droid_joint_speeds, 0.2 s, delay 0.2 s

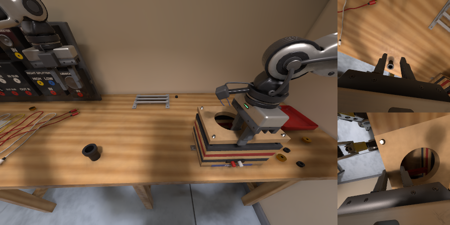R joints 137 53 -127 127 -66 77 152, 334 -204 1041, -1 1 -100, 100 2 -1, 34. L joints 120 50 -110 74 107 -99 39, 502 350 1116, 0 0 -100, 29 -96 0, 37. Torso joints 421. Base. Head 0 40. Camera 125 0 1304, 76 0 -64, 0 -100 0

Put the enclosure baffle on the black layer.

[-0.04, -0.02, -0.06, 0.00, -0.06, -0.07, 0.01, 0.79, 0.00, -0.01, 0.00, -0.02, 0.00, 0.00, 0.00, 0.67, -0.001, 0.000, 0.000, 0.00, 0.00, 0.00]
